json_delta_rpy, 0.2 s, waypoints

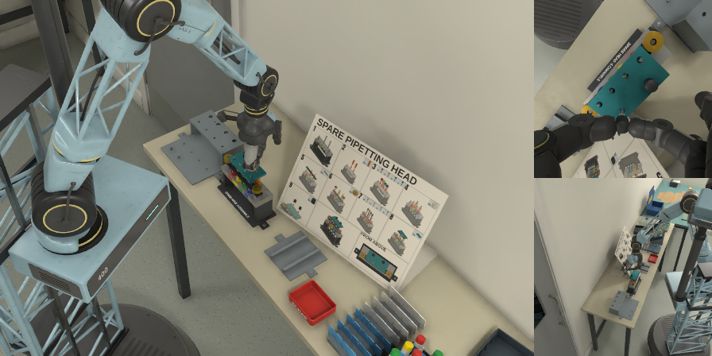R 305 451 176, 0 1 -100, -17 98 1, 11, tips 0 -19 157, 30 95 176, 0 15 160, -30 95 176. Base. Camera 915 -736 1509, -30 62 -72, 90 44 0

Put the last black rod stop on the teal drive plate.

{"arm": {"position": {"x": 0.5, "y": -0.9, "z": -11.0}, "rotation": {"roll": 0.0, "pitch": 0.0, "yaw": 0.5}, "grip": 0.00, "thumb": {"thumb_x": 0.0, "thumb_y": 3.4, "thumb_z": -1.9}, "index": {"index_x": 0.0, "index_y": -0.3, "index_z": 0.1}, "middle": {"middle_x": 0.0, "middle_y": -6.7, "middle_z": -3.9}, "ring": {"ring_x": 0.0, "ring_y": -0.4, "ring_z": 0.2}}, "base": {"forward": 0.1, "left": 0.0, "turn_left": 0.0}}
